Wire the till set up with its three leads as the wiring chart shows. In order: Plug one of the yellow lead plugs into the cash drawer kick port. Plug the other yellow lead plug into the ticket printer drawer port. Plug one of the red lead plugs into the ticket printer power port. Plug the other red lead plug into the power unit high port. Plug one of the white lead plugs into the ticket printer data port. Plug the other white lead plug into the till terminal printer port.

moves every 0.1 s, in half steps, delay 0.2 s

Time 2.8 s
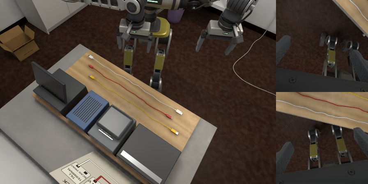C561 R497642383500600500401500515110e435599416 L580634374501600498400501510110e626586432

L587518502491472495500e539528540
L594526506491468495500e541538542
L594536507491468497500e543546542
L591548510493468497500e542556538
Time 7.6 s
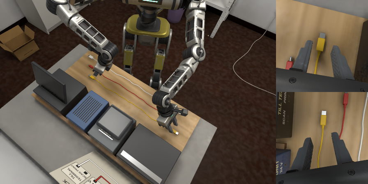C561 R445700391458588522546500589035e418616420 L549709316540587471442500419035e569657391

R470544513503522506500
R481532509500508502500
R493518505500502500500
hold
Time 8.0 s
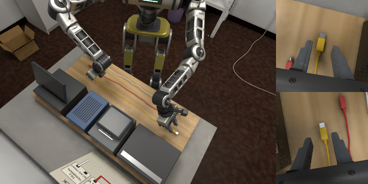C561 R439708393459587529558500581035e417623420 L548709316540587471442500419035e569657391

hold
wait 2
R498510502 L502510498
R495522505e494518503 L505522495
R493530507e487532508 L507530495
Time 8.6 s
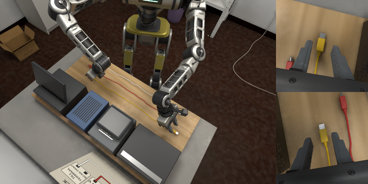C561 R439709394460587529558500581035e417623420 L549709316540587471442500419035e569657391

R493530507 L508530497
R493526507 L506526497500498500500
R495518505 L506520497
R496510503
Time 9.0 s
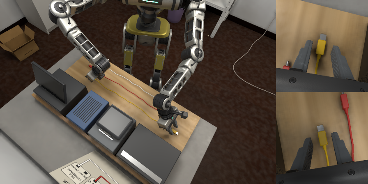C561 R438715395460587529558500581035e415629420 L550715315540587471442500419035e567659391

hold
hold
hold
R500500500500498500465 L500500500500500500465
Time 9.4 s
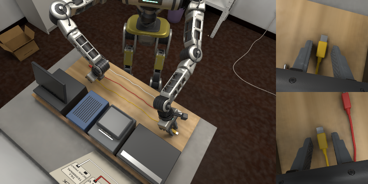C561 R437717396460587529558500581035e415630421 L550717315541587471442500418035e566659391

hold
hold
hold
R504490497 L498490502
R507472495 L495470505500502500500e515486494
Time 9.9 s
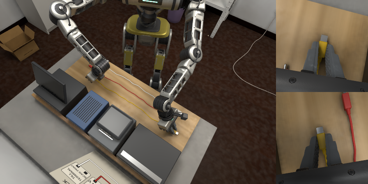C561 R437717396459587529558500582014e415629421 L550717315541587471442500418014e566659391

R524456484498492500500 L489454506500512500500
R545450465500476500500 L486450504500532500500
R565458447500462500500 L486462502502548500500
R579478435500450500500 L488482500502556500500
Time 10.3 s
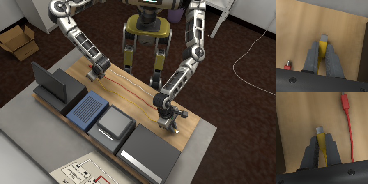C561 R441710393458587526554500584014e418625418 L548709316538587468437500423014e573657391

R584494430500444500500 L488494498500560500500
R588498430500442500500 L488498500500562500500
R588498430500442500500 L488498500500560500500
R590500429500442500500 L486498500500560502500
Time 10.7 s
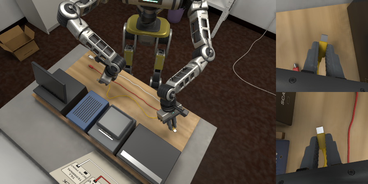C561 R460705377450587507513500599014e434625409 L546705316520587454408500462014e586659392

R590500429498442500500 L486498500500562502500e546494509
R590498429498442498500 L488498502500562500500
R590498429500442498500 L488496504500562500500
R592498429500442500500 L486496504500560500500
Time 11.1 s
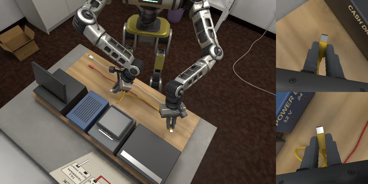C561 R477705363451586488475500597014e451626404 L543705316499587450400500501014e596658394

R592498429500442500500 L486496504500556500500
R592498431500442498500 L488498504500550500500
R577504433500448498500 L492498503500540500500
R550516433498460498500 L496500503500526500500
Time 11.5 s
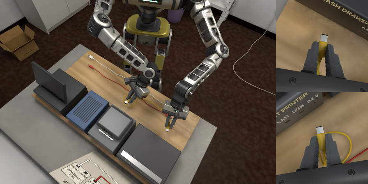C561 R497705348461587469437499577014e465629402 L540704317478587455410500543014e600658396

R524524444498474498500 L498500502500514500500
R500524462500488500500 L498500500500506500500
R491516479
R493508493
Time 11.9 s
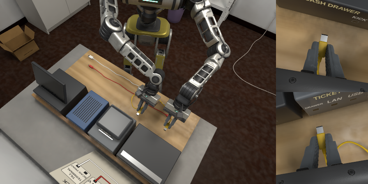C561 R507709335471587459419500558014e473636403 L539704318471587460419500558014e601658396

hold
hold
hold
R489500494
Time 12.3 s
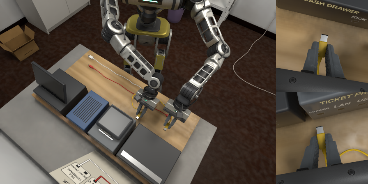C561 R506710334471587459419500558014e473637403 L539704318471587459419500558014e601658396

R480500487
R477500485
R481500485
R488500486
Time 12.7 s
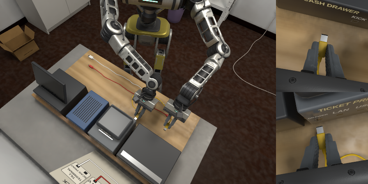C561 R502710331471587460419500558014e472637403 L539704318471587459419500558014e601658396

R490500487
R490502487498500500500
R487504484496500501500
R485504482494500503500
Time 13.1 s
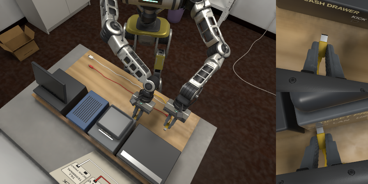C561 R501710329471587459419500558014e472638403 L539704318471587459419500558014e601658396

R485506482
R485506482496500503500
hold
hold
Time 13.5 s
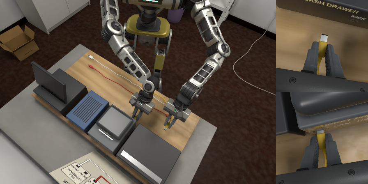C561 R500710328470586458419500558014e473639403 L539704318471586459419500558014e601658396

R485508480
R484508478496500501500
R484508478
hold
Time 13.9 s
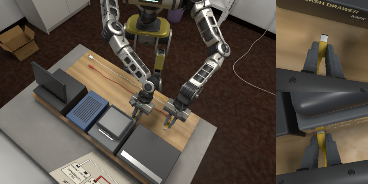C561 R500710328470586458419500558014e474639403 L539704318471586459419500558014e601658396

hold
hold
R485508482
R484508478
hold
